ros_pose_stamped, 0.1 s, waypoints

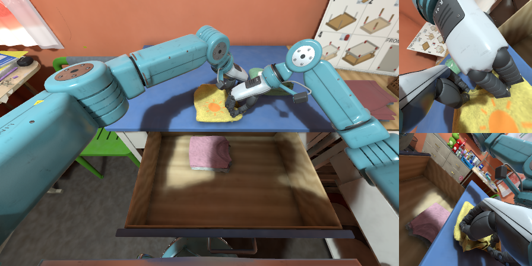R 552 -125 818, 0 6 -100, 8 99 6, 0, tips 14 49 120, 20 54 124, 4 51 122. L 652 -117 819, 16 7 -98, -37 93 1, 0, tips 9 -46 121, 19 -55 125, 3 -57 126. Base. Head 0 55. Camera 219 0 1180, 57 0 -82, 0 -100 0
right_pose: {position: {x: 0.5519, y: -0.1245, z: 0.8182}, orientation: {x: 0.039, y: 0.999, z: 0.032, w: 0.000}}
right_gripper: {position: 0.0000}
right_thumb: {thumb_x: 0.0137, thumb_y: 0.0488, thumb_z: 0.1197}
right_index: {index_x: 0.0196, index_y: 0.0541, index_z: 0.1243}
right_middle: {middle_x: 0.0043, middle_y: 0.0508, middle_z: 0.1222}
left_pose: {position: {x: 0.6520, y: -0.1172, z: 0.8190}, orientation: {x: -0.188, y: 0.978, z: 0.022, w: 0.084}}
left_gripper: {position: 0.0000}
left_thumb: {thumb_x: 0.0095, thumb_y: -0.0457, thumb_z: 0.1207}
left_index: {index_x: 0.0186, index_y: -0.0554, index_z: 0.1246}
left_middle: {middle_x: 0.0032, middle_y: -0.0572, middle_z: 0.1257}
base: {forward: 0.0000, left: 0.0000, turn_left: 0.000}
head: {pan: -0.001, tilt: 0.959}

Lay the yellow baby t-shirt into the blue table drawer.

right_pose: {position: {x: 0.5519, y: -0.1237, z: 0.8272}, orientation: {x: 0.039, y: 0.999, z: 0.030, w: 0.001}}
right_thumb: {thumb_x: 0.0189, thumb_y: 0.0691, thumb_z: 0.1084}
right_index: {index_x: 0.0199, index_y: 0.0339, index_z: 0.1152}
right_middle: {middle_x: 0.0048, middle_y: 0.0476, middle_z: 0.1206}
left_pose: {position: {x: 0.6521, y: -0.1162, z: 0.8269}, orientation: {x: -0.188, y: 0.978, z: 0.021, w: 0.083}}
left_thumb: {thumb_x: 0.0165, thumb_y: -0.0527, thumb_z: 0.1187}
left_index: {index_x: 0.0205, index_y: -0.0454, index_z: 0.1216}
left_middle: {middle_x: 0.0042, middle_y: -0.0512, middle_z: 0.1227}
base: {forward: -0.0001, left: 0.0002, turn_left: 0.000}
head: {pan: -0.015, tilt: 0.956}
